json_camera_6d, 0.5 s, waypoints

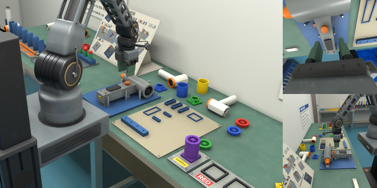R -64 -99 1536, -4 88 48, 63 40 -67, 47. Base. Camera 787, 4 -88 -48
{"arm": {"position": [-0.064, -0.099, 1.536], "rotation": [0.775, -0.277, 0.569, 0.631, 0.395, -0.667], "gripper": 0.047}, "base": [0.000, 0.000, 0.000]}

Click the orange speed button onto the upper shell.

{"arm": {"position": [-0.076, -0.106, 1.462], "rotation": [0.775, -0.274, 0.570, 0.631, 0.394, -0.669], "gripper": 0.047}, "base": [0.000, 0.000, 0.000]}
